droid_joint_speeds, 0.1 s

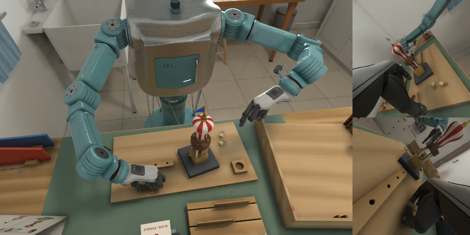R joints 85 29 -58 56 103 -73 -77, 667 -163 10, 17 14 -98, -1 99 14, 4, tips 17 32 106, 18 58 108, 6 44 74. L joints 87 60 -58 104 110 -62 -32, 543 189 133, 9 -24 -97, -33 91 -26, 50, tips 15 -2 125, 15 -91 126, 6 -44 74. Torso joints 159. Base. Camera 942 -124 668, -64 10 -76, 16 99 -1

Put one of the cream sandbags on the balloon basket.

[0.00, 0.02, 0.00, 0.06, 0.00, 0.01, 0.05, 1.00, 0.000, 0.016, -0.004, -0.002, -0.011, 0.002, 0.000, 0.000, 0.000, 0.00, 0.00, 0.00, 0.00, 0.00, 0.00, 0.00, 0.48, 0.000, 0.000, 0.000, 0.000, 0.000, 0.000, 0.000, 0.000, 0.000, 0.000, 0.000, 0.000, 0.00]
